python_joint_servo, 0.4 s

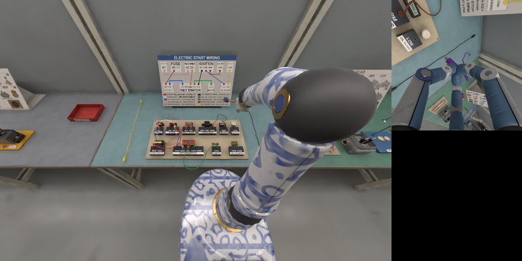R joints 3 7 -5 127 -61 11 94, 541 -112 256, 60 -26 -75, 49 -62 61, 0, tips 0 -8 146, 6 4 144, -8 4 145. Torso joints 576. Base. Head 0 55. Camera 12 151 770, 57 0 -82, 0 -100 0
arm.servo_j([0.050, 0.122, -0.093, 2.225, -1.057, 0.195, 1.642])
arm.gripper.move(0.000)
arm.move_thumb(0.000, -0.008, 0.146)
arm.move_index(0.006, 0.004, 0.144)
arm.move_middle(-0.008, 0.004, 0.145)
torso.move(0.576)
base.move(0.000, 0.000, 0.000)
head.move(0.000, 0.960)

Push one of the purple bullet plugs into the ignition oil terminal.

arm.servo_j([-0.166, 0.245, -0.048, 2.252, -1.257, 0.285, 1.834])
arm.move_thumb(0.000, -0.007, 0.146)
arm.move_index(-0.008, 0.000, 0.135)
arm.move_middle(0.003, 0.003, 0.139)
